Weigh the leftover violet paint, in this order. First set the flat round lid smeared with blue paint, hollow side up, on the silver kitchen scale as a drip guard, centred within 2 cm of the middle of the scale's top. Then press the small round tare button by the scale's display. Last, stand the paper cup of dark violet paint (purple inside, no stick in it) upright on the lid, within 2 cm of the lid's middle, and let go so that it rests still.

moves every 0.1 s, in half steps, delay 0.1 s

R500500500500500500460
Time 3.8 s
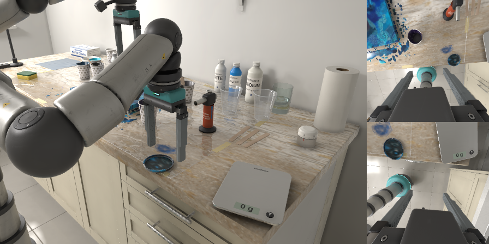C526 R488584383499600500572500431080e454547330 L455556480500600500573500432080e390510475

R502506502505500497460 L486500508
R506514503510502490460 L468500521
R505522505517502483460 L449498533
R509528508522502478468e463550471 L438498540
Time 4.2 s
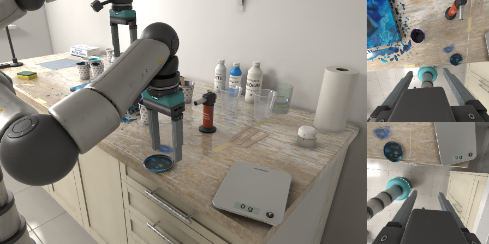C526 R489587384506600507572500430047e451551327 L449556485500600500573500432080e383508482

R510532510525502476500e456556472 L434498541
R512534512525502476500 L433500545
R512536514525504476500 L433500545
R511540516525504476500 L433500543
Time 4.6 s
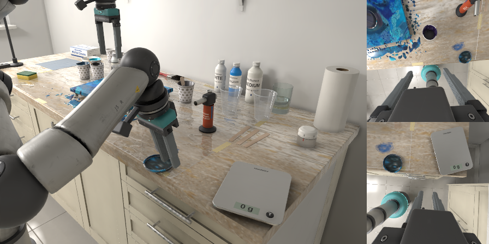C526 R492594386524594525570500429024e440563321 L434556494500600500573500432080e368505493

R510546524523504476500 L436498541e436492529
R508554536523504476500 L435498543e435494525
R502556555515506482500 L435500543e437500523
R497550575507508493500 L438500540
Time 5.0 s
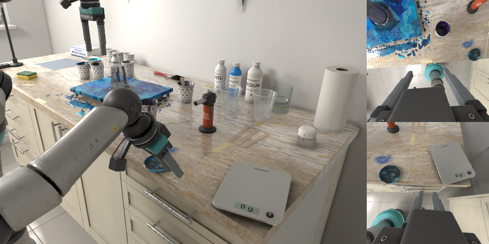C526 R493606394540584537568500426024e432571319 L420556503501600500573500432080e353505499

R492538590500508500500 L447500535
R485520593497506506500 L459500527
R483508582495506507500 L474500518
R487504561494504509500
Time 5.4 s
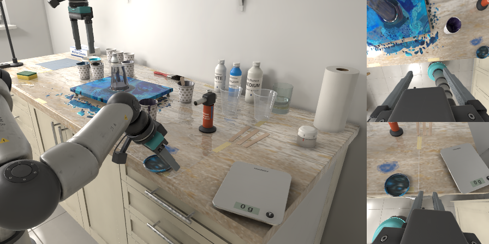C526 R490611415540586532563500423024e451558328 L411556509500600500573500432080e344506502

R492502545492504511500 L498500502
R491502537492504511500e554366581
R489502537492504511500e539382586
R488506543489504514500
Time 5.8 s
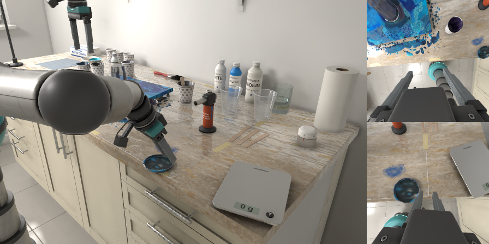C526 R489612423535590526561499421024e463531345 L410556509500600500573500432080e344506502

R486516544489504518500
R490524535492502513500
R494526519
R497516506
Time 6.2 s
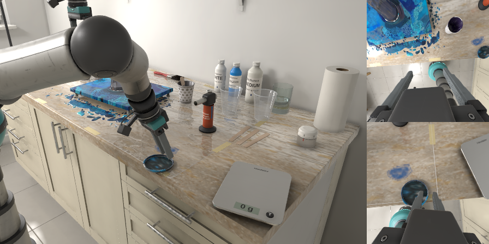C526 R487616430528594520559499419024e468523361 L410556509500600500573500432080e344506502

R500504502 L500500498
hold
hold
R501518494
R502536490
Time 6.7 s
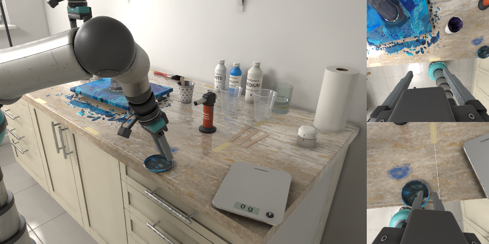C526 R487617430528594520560500420024e468524362 L410556509500600500573500432080e344506502

R503540492
R503534496
R500528498
R500520498
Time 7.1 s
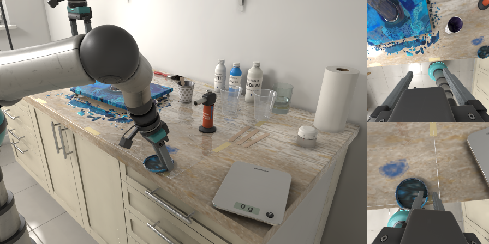C526 R487626428528594520559500420024e470527364 L410556509500600500573500432080e344506502

R500510500
hold
hold
R500504500500500502476
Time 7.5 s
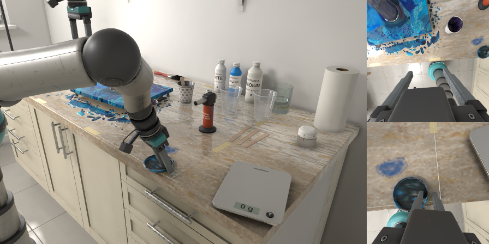C526 R487627428528594520559500420024e470528364 L410556509500600500573500432080e344506502

hold
hold
hold
hold
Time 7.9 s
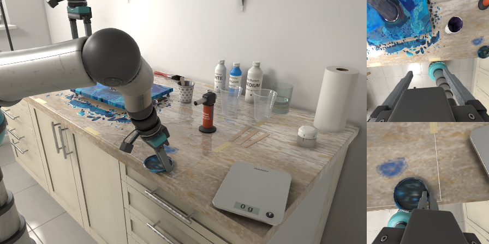C526 R487627429527594521560500420004e470528364 L410556509500600500573500432080e344506502

hold
R500502498
R500492498
R498478498
R498464500
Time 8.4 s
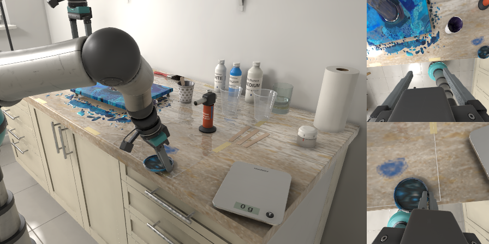C526 R487624428527594521559500420003e469527363 L410556509500600500573500432080e344506502

R500456500
R502454500
R500460498
R498476500
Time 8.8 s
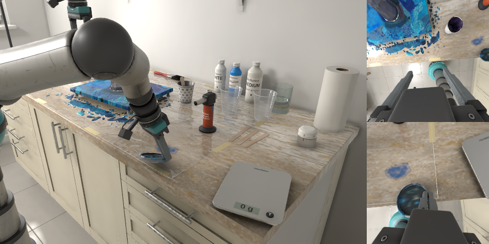C526 R487615428527594520560500420002e467523359 L410556509500600500573500432080e344506502

R500492500
hold
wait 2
R502500498
R509496496500502498500
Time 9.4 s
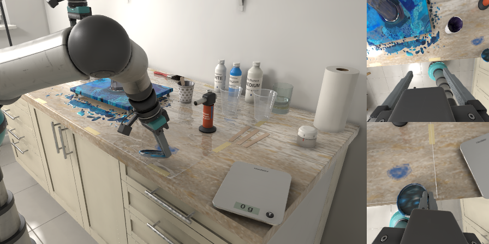C526 R487614428527594520560500420002e467523359 L410556509500600500573500432080e344506502

R519492493502504498500
R531488487502506500500
R540484481502510500500e493496482
R549480476504512499500e489494480
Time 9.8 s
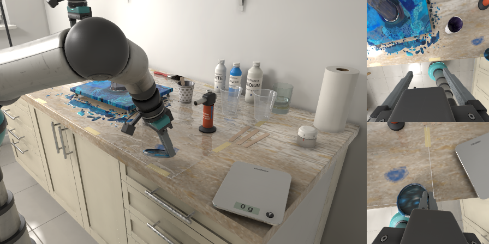C526 R492612426528594520557501418002e466523355 L410556509500600500573500432080e344506502

R556476470505514497500e488496476
R564472461505518497500e487498471
R569470454507520497500e487500471
R577470445507522497500e486504467
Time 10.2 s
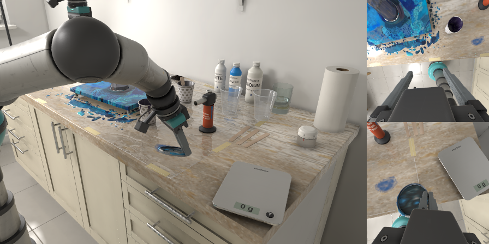C526 R505607419532592521546504411002e463522349 L410556509500600500573500432080e344506502

R583468432507526495500e484508465
R590470421509530494500
R586478416509530494500e486546455
R570492427509526494500e489568457
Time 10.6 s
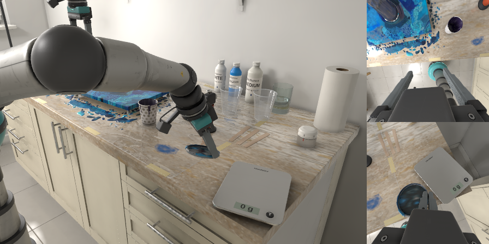C526 R524600403539590520528509404002e459528340 L410556509500600500573500432080e344506502

R550500448507520493500e492582466
R530502467503512494500e496580479
R515502482501506496500e497564493
R509502494500504498500e498544498 Le500500500
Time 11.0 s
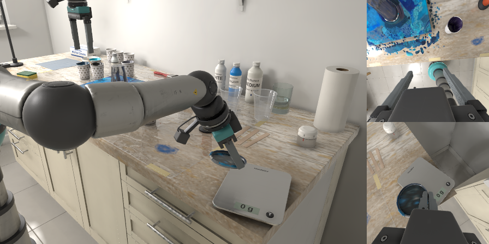C526 R533600393545587519516513402002e458545334 L411556509500600500573500432080e344506502

R511504496502504498500e500508500
R516504489503506496500e502486500
R523506484505508497500e500486500
R526512482505508495500
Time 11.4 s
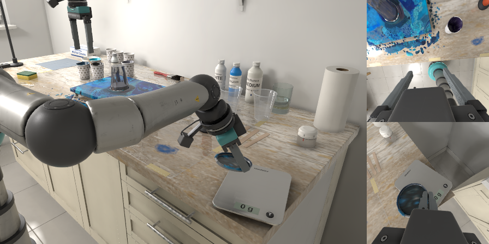C526 R537601390548586519512515402002e458545334 L410556509500600500573500432080e344505502

R527516487505506495500e502510502 Le500502498
R527514495507506495500e504522503
R528512503507504493500e507520507
R527514507505504493500e508516510
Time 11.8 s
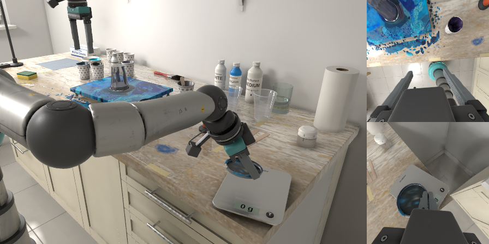C526 R543605389552583520509519402002e459548335 L410556509500600500573500432080e344506502

R524512513505502495500e510512512
R521508516505500495500e510508512
R519504518505498495500e510508514
R517502517503498496500e506508511
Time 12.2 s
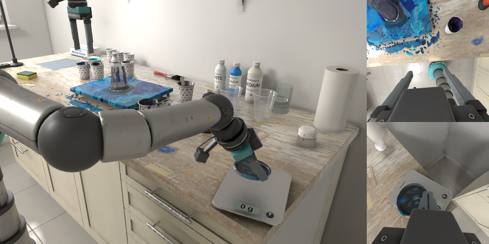C526 R548606392555580524509522403002e461551338 L410556509500600500573500432080e344506502

R515502517503498496500e508508514
R513500517e506506511
R510498512502500498500e506500509
R506498509502500498500e505500507
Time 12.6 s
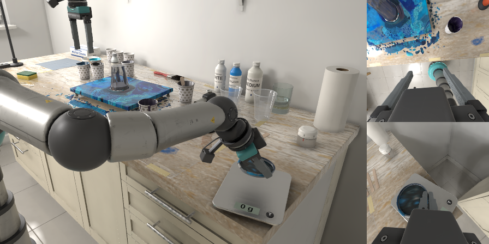C526 R550607395556579525511523403002e462552341 L411556509500600500573500432080e344506502

R505498505
R502500502
hold
hold
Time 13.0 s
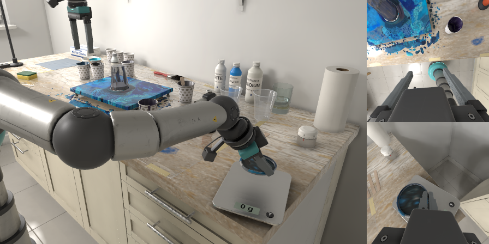C526 R551606397557578526511524404002e463552342 L410556509500600500573500432080e344506502

R500504500
R500520498500498498500
R501538496502498498500
R501546494502500498500
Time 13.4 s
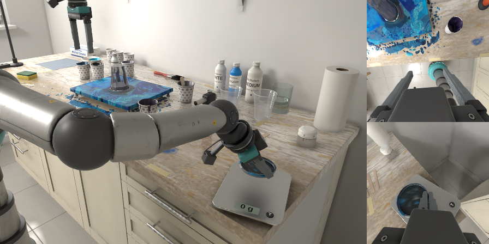C526 R551610396557577527512525404002e462553342 L410556509500600500573500432080e344506502

R501546496502500498500
R502538498
R500534500
R500526500
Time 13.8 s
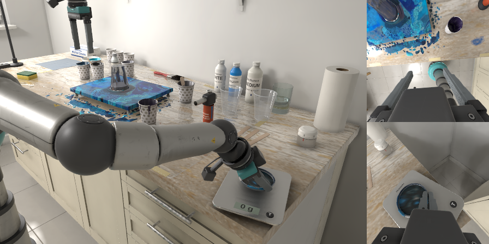C526 R552619396558577528512526404002e463556343 L410556509500600500573500432080e344506502

R500518500
R500510500
hold
hold
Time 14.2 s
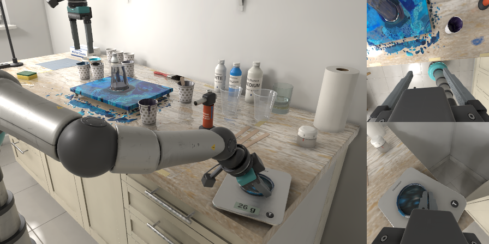C526 R552622396558577528512526404002e463557343 L410556509500600500573500432080e344506502

R500500500500500500511
hold
hold
R500498500
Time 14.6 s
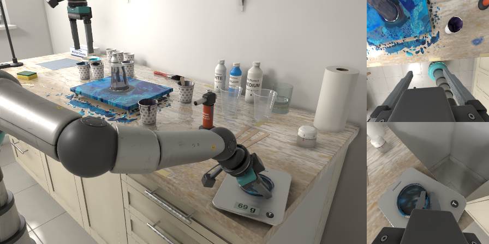C526 R552622396558577528512526404013e463557343 L410556509500600500573500432080e344506502

R500496500498500500500
R499478496493500503500
R498464489489500506500
R498468467482498509500
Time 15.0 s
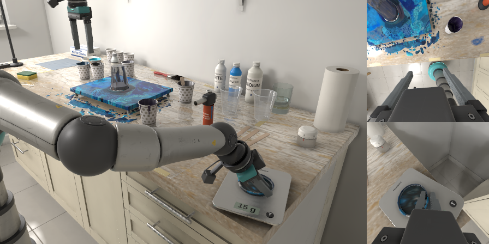C526 R551617394556580523512520403013e463555343 L410556509500600500573500432080e344506502

R498484443476498512500
R499496437473498513500
R500502445477498512500
R499510461484500507500
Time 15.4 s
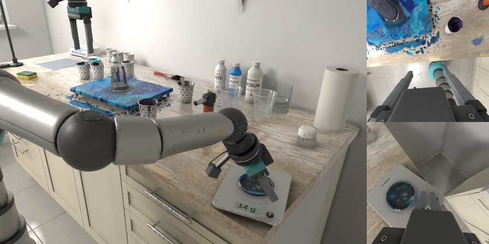C526 R551616382548587510512505401013e463554344 L410556509500600500573500432080e344506502

R500514476489500504500
R500512488
hold
hold
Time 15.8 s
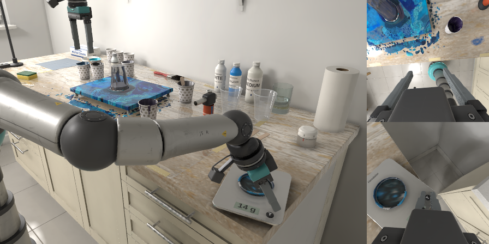C526 R551618379547588506512500401013e464554344 L410556509500600500573500432080e344506502

hold
R500516500500500500487
R498530498
R498530498
R500522498
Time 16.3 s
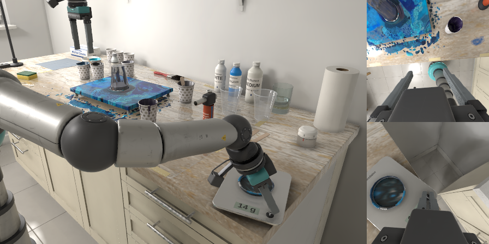C526 R551622378547588506512500401000e464556345 L411556509500600500573500432080e344506502

R500512500
hold
hold
R497478504500500502540
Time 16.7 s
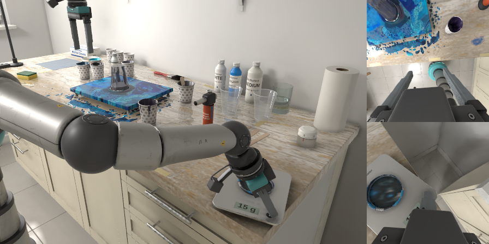C526 R551623378547588506512500401000e464556345 L410556509500600500573500432080e344506502

R490452512500500500540
R468446541500494498540
R447460568501488496540
R438476582501484496540
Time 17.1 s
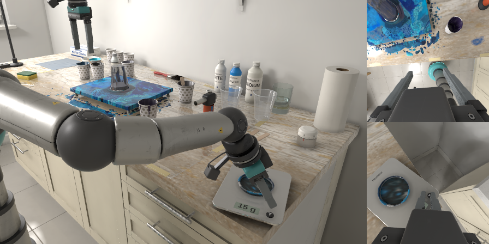C526 R544614387548587508517500401026e462552341 L410556509500600500573500432080e344506502

R433488588501480494540
R431492589501478494540
R431492589503476494536
R433490590503476494500
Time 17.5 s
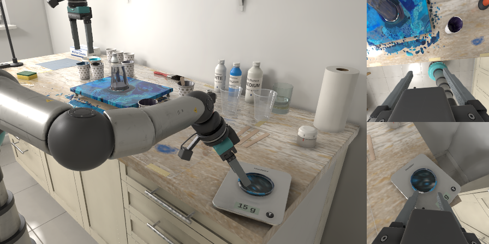C526 R531611404550585515530500405058e462552340 L410556509500600500573500432080e344506502

R431492589503478494500
R431492589503478494500
R433492590503478494500e513514527
R431490589503478494500
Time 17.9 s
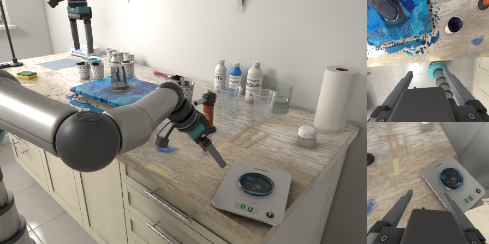C526 R516610423550583526546500411080e464555345 L410556509500600500573500432080e344506502

R431490587503478494500
R431492589505478495500
R431492589505478497500
R431492589505478497500
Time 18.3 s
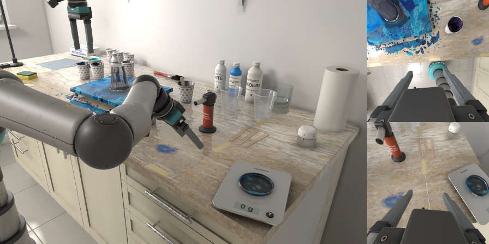C526 R501607443548580536560500420080e467561355 L410556509500600500573500432080e344506502

R431490589505476495500
R431490587505478495500
R429490589505478495500e508518570
R429492589505478497500e503518574
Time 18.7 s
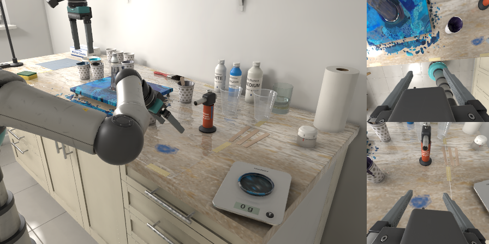C526 R486605463544577547573500432080e469567370 L410556509500600500573500432080e344506502

R429492589505478497500e499520575
R429492587505478497500
R432490585505478497500
R437490578507480497500
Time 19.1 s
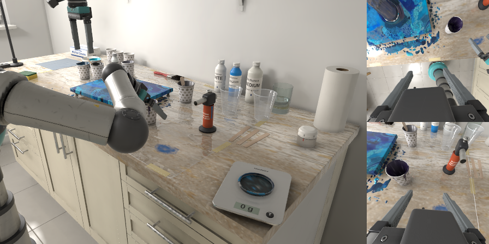C526 R470603482537574556583500445080e468571387 L410556509500600500573500432080e344506502

R445492567507482497500
R458496551505486497500
R471496535502490498500
R485498518
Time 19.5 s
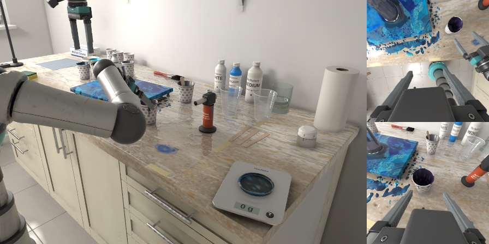C526 R459602496532571563590500455080e466573397 L410556509500600500573500432080e344506502

hold
R500500500
hold
R502502502
R509520520
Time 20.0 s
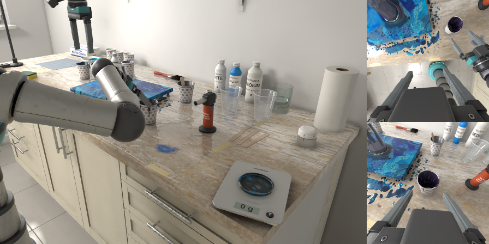C526 R458602497531571564590500457080e465573398 L410556509500600500573500432080e344506502

R518542538
R525556551e484512530
R526560558
R525554553
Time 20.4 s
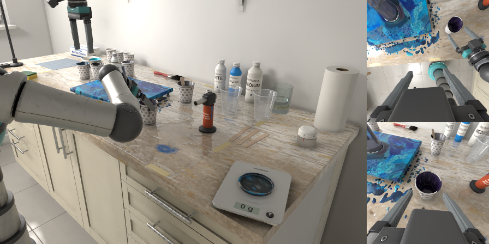C526 R463611506531571564590500456080e462576404 L410556509500600500573500432080e344506502

R521546542
R517534531
R510524524
R504514513
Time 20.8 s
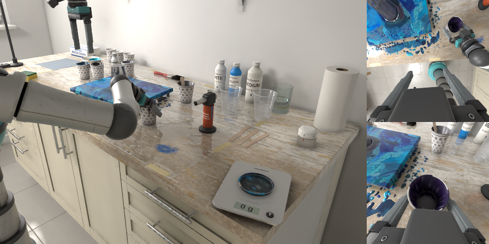C526 R467620515531571564590500457080e458578410 L410556509500600500573500432080e344506502

hold
hold
hold
R502500500500500500496
hold
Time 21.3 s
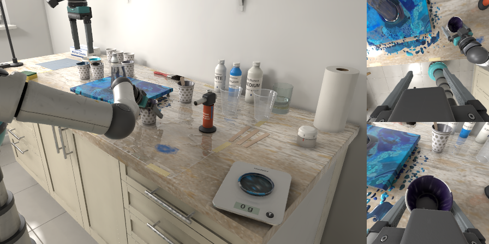C526 R467621516531571564590500457080e458578410 L410556509500600500573500432080e344506502

hold
R500498500500500500496
hold
R500500500500500500496
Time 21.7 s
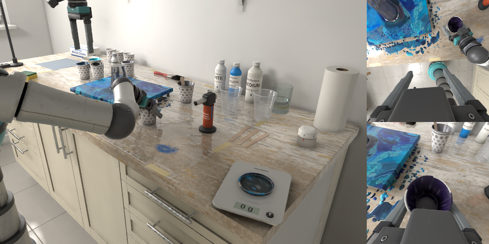C526 R467621516531571564590500457072e458578410 L410556509500600500573500432080e344506502

hold
R500500500500500500496
hold
R500500500500500500496
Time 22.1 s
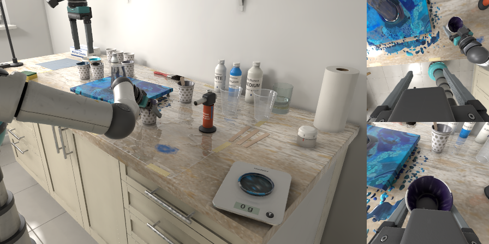C526 R467621516531571564590500457066e458578410 L410556509500600500573500432080e344506502

R500490500
R500474498500500500496
R510458488
R524450470500502500500
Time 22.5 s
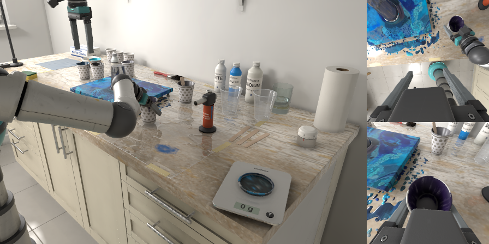C526 R468616515531570564590500457064e459576409 L410556509500600500573500432080e344506502

R542452449500510500496
R557462431500518500500e530482445
R565470420500522500500e530480436
R568474419500522500500e526482436
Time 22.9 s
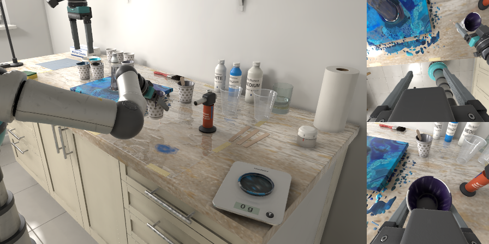C526 R479608501538570560585500447063e466572398 L410556509500600500573500432080e344506502

R570478417500524500506e520486436
R568484417500524500500e515488438
R568488415500524500500e512486435
R568492415500524500500
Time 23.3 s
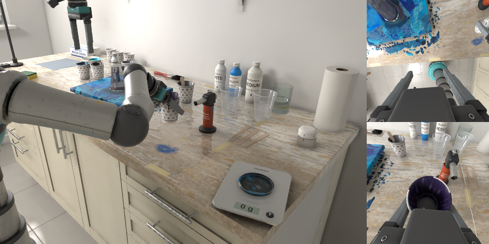C526 R494604482548570552574500432063e469569383 L410556509500600500573500432080e344506502

R568496415500524500500
R570500415500524500500
R568502417500522500500
R568504415498524500500
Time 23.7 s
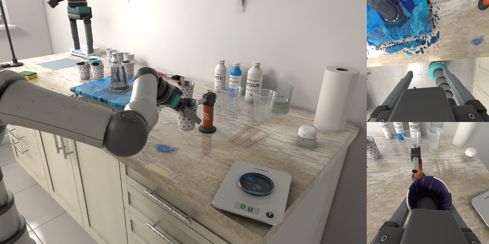C526 R510603463557570543560500420063e470566370 L410556509500600500573500432080e344506502

R569504413500524500500
R569506413500524500500e496478453
R569506413500524500500
R569504413500524500500
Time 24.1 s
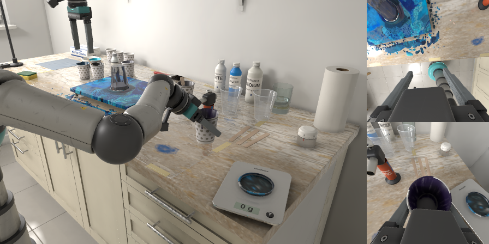C526 R525605444563570532545500411063e468562360 L410556509500600500573500432080e344506502

R568506415500524500500
R568506415500524500500
R567504412500524500500
R566504414500522500500
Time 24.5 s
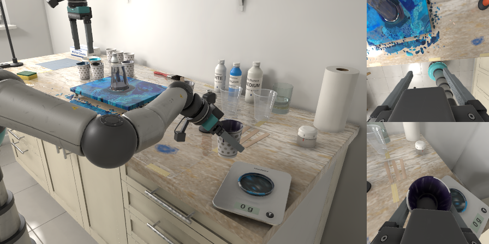C526 R539606425568571520528501404063e467560353 L411556509500600500573500432080e344506502

R563506420498518500500
R555510431498510500500
R542514447500504500500
R526520466
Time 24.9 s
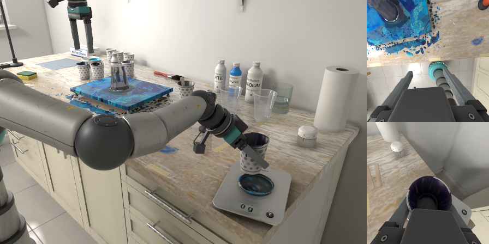C526 R552608410569571514519500402063e466559350 L411556509500600500573500432080e344506502

R513518482
hold
hold
hold
